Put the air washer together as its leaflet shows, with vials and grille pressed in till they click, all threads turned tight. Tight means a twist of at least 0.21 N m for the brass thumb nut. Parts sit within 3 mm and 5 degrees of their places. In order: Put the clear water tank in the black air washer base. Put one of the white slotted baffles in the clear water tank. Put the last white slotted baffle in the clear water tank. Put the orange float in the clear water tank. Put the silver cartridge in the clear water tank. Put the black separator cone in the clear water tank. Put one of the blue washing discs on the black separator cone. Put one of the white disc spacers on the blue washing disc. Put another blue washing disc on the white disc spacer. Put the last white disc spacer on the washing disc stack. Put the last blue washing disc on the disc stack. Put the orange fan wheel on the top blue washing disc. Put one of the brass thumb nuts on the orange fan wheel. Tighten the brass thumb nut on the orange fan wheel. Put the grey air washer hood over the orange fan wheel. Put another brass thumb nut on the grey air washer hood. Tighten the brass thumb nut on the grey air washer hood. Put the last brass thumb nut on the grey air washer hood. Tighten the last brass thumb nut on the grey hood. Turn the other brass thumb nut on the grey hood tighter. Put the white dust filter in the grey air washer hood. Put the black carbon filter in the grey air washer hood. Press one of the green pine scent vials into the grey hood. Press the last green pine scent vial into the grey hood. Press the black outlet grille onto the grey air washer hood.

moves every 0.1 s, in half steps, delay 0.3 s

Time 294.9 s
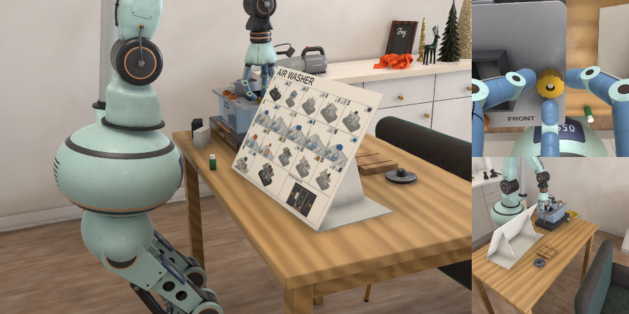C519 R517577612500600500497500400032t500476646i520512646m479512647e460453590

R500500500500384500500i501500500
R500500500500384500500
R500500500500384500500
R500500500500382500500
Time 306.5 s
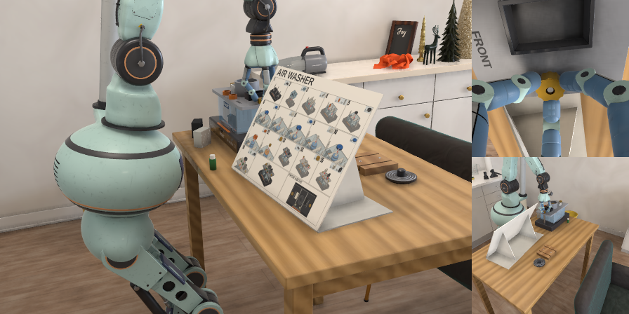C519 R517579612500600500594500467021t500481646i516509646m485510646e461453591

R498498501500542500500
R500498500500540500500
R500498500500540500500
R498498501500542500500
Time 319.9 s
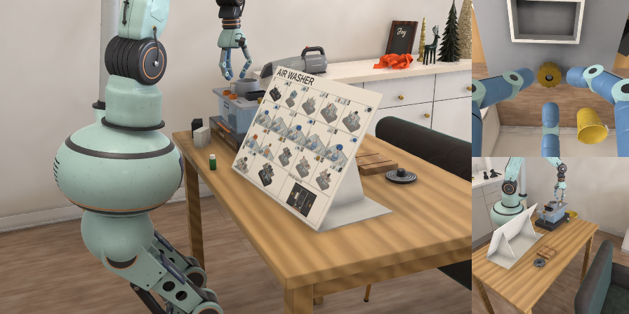C519 R498573671500600500402500518036t500474646i523513646m478513646e463458610

R500516500t500499500i502501501m498501501
Rt500499500
hold
Rt500499501
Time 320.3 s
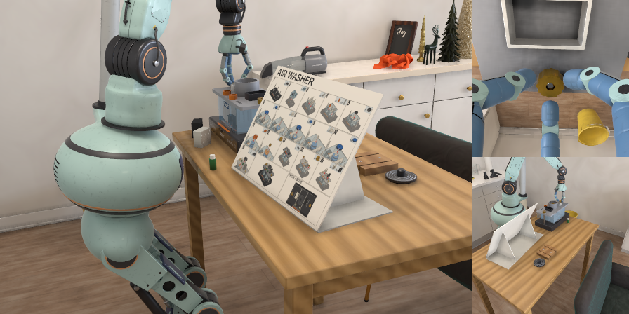C519 R498579671500600500402500518027t500478646i518510645m482510645e465460613

Rt500504500i496498500m504498500
R500500500500502500500t500504500i496498500m504498500
R500500500500510500500t500505500i496498500m504498500
R500500500500524500500t500504500i496498500m504498500
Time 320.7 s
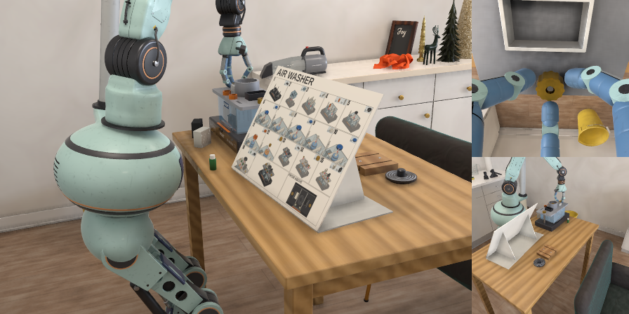C519 R498579671500600500402500518031t500476646i521512646m479512646e465460613

R500500500500542500500t500499500i500500501m504498500
R500500500500566500500t500505498i493496497m507496497
R500500500500586500500t500511495i485492492m513491492
R500500500500596500500t500515493i481490489m516488489
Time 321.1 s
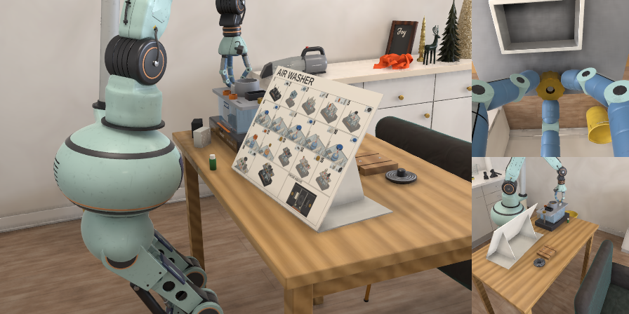C519 R498579671500600500405500530024t500480647i518510647m483511647e465460613

R500500500501598502500t500511495i485494492m511490493
R500500500503598500500
R500498500500598500500i486494493
R500498500500598500500m510489493
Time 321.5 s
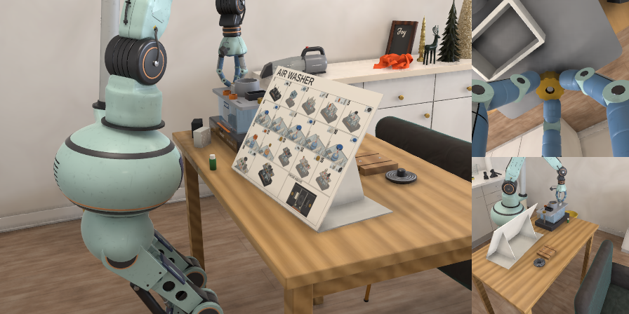C519 R498579671500600500441500581022t500480646i517508646m485511646e465460613

R500500500500594500500
R500498500500574500500
R500498500501552502500
R500500500501544502500
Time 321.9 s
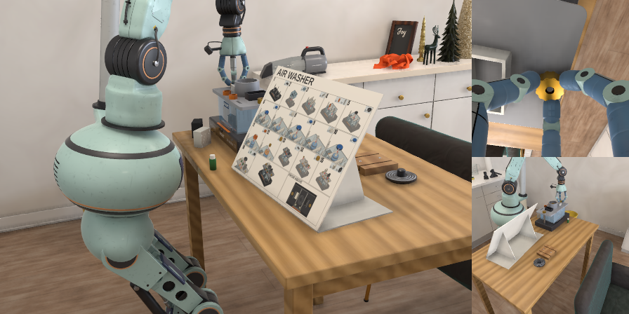C519 R498579671500600500510500600022t500480646i517509646m484510646e465460613

R500498500500542500500t500512495i485494493m512489493
R500498500500542500500t500513494i483492491m513487491
R500498500500542500500t500515493i481491489m515486490
R500498500500542500500t500513494i483492491m513487491
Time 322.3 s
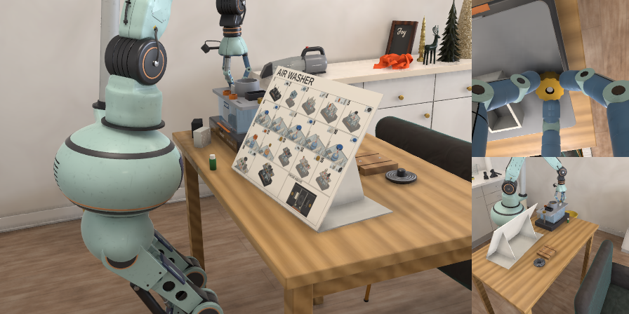C519 R498579671500600500548500588022t500480646i517509646m484510646e465460613

R500498500500542500500t500515493i481491490m515486490
R500498500502542499500i481491489m516486489
R499498498502540499500
R499498498500540500500
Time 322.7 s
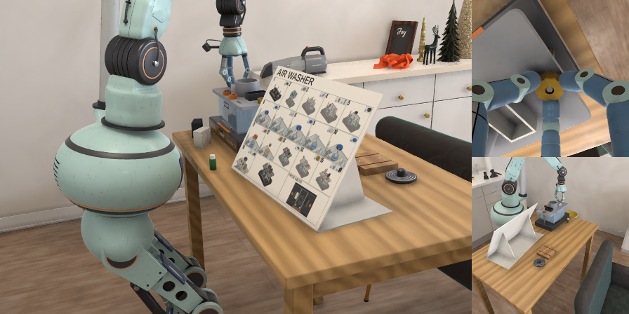C519 R498579671500600500573500568022t500480646i516509646m484510646e465460613

R500498500500542500500
R500498500500542500500
R499498498500542500500
R500498500500542500500
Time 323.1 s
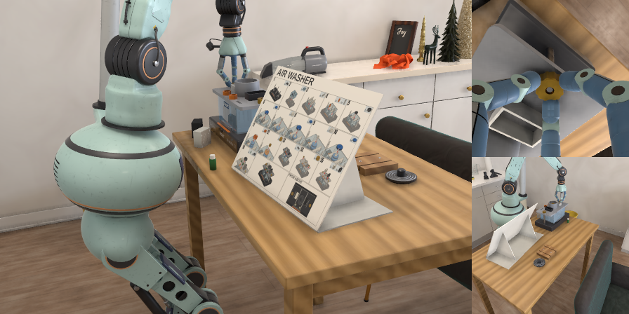C519 R498579671500600500592500539021t500481646i516509646m484510646e465460613

R500498500500542500500
R499498498500542500500
R499498498500542500500m516485489
R500498500500542500500
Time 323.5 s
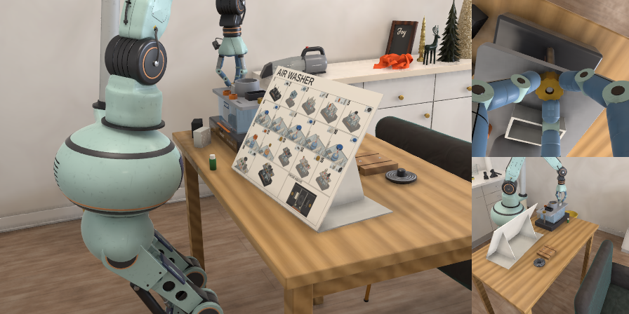C519 R498579671500600500599500513021t500481646i516509646m484510646e465460613

R500498500500542500500
R500498500502542499500t500516492i480493489m514483489
R499498498502540499500
R499498498500532500500i479496490m513480489
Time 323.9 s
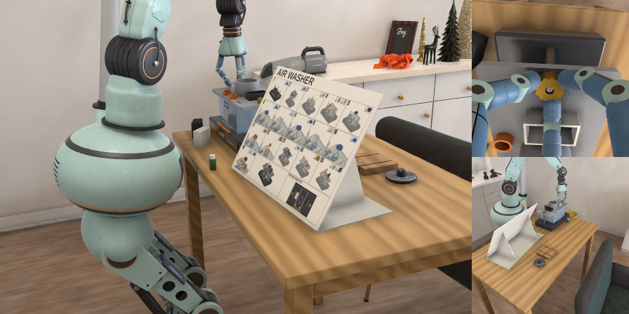C519 R498579671500600500597500478022t500481646i517507646m485512646e465460613

R499498498500522500500i479497490m512478489
R499498498500516500500m511477489
R497498500500514500500i478498490m511476489
R500498500500514500500
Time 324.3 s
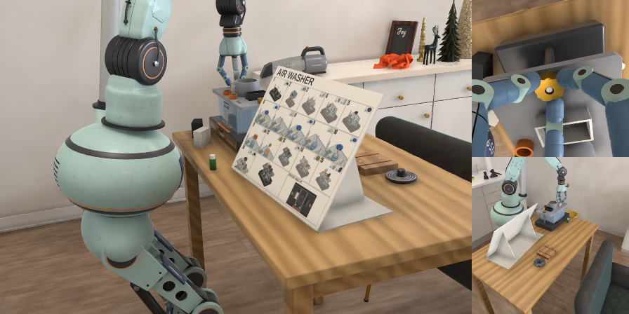C519 R498579671500600500590500457021t500481646i517506646m486513646e465460613

R500498500500516500500i478496489m515484489
R499498498501526502500m517487489
R499498498501536502500
R499498498500542500500
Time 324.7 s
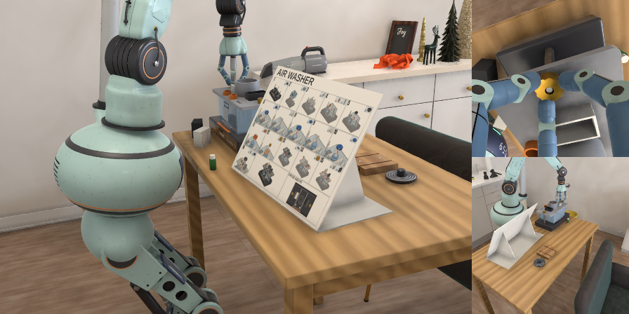C519 R498579671500600500585500448021t500481646i515508646m481506646e465460613

R497500500500542500500
R500500500500532500500
R500498500500520500500
R500500500500490500500
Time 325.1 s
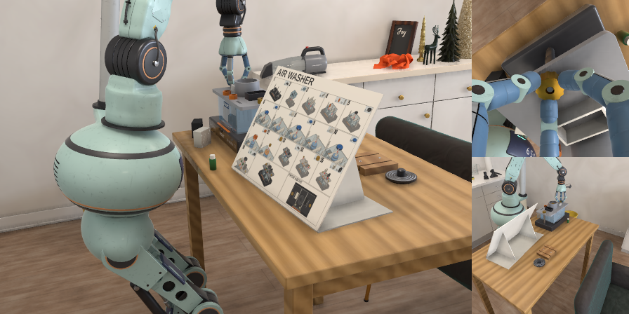C519 R498579671500600500569500427021t500481646i517507646m483509646e465460613

Rt500515493i476499489m514481489
hold
hold
hold
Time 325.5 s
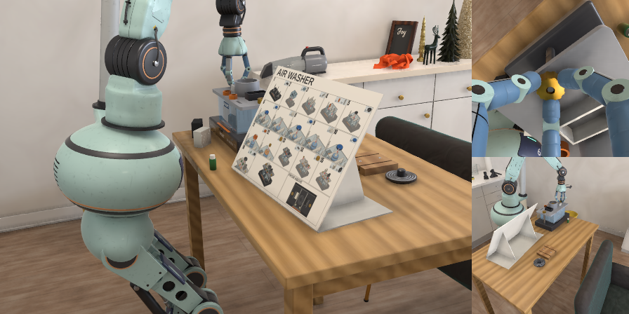C519 R498579671500600500566500425021t500481646i517507646m484510646e465460613

Rt500508497i489497495m508492495
Rt500501500i499500500m501500500
Rt500498500i502501500m498501500
Rt500496500i503503500m496501500
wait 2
Ri501502500m498501500
Rt500499500i501502500
R500494500i501502500
